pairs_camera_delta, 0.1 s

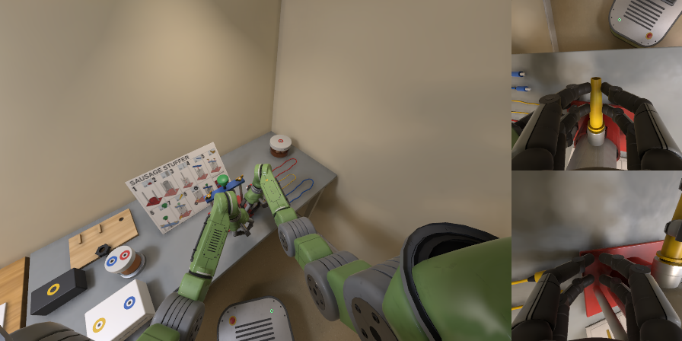R -38 207 881, -29 78 56, -74 18 -64, 5, tips 18 -10 146, 18 11 147, -18 11 146, -18 -12 147. L -56 256 768, 18 57 80, -79 56 -23, 10, tips 19 11 146, 18 -14 146, -18 -15 147, -18 14 146. Base. Camera 825, 0 -67 -74

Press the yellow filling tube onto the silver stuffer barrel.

R: position x=+2 y=+8 z=+7 rotation rx=-0.4 ry=+0.2 rz=-0.3 grip=+17 thumb thumb_x=+0 thumb_y=-17 thumb_z=+5 index index_x=+0 index_y=+0 index_z=+0 middle middle_x=+0 middle_y=+1 middle_z=+0 ring ring_x=+0 ring_y=-11 ring_z=+3 | L: position x=-7 y=-8 z=+7 rotation rx=+0.6 ry=-0.5 rz=+0.1 grip=-10 thumb thumb_x=-1 thumb_y=-22 thumb_z=-13 index index_x=+0 index_y=+32 index_z=-18 middle middle_x=+0 middle_y=+35 middle_z=-19 ring ring_x=+0 ring_y=-34 ring_z=-18 | base forward=+0 left=+0 turn_left=+0.0
